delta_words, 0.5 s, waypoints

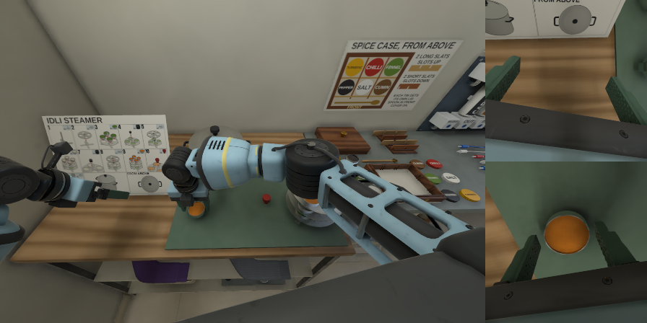R -159 525 307, 0 100 -1, 100 0 1, 70. L -390 409 291, 12 86 49, 97 0 -23, 110. Base. Head -12 45. Camera 572, 0 71 71, 100 0 0

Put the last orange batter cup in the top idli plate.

R down 8 tipaway 0 L up 1 away 1 B500500500
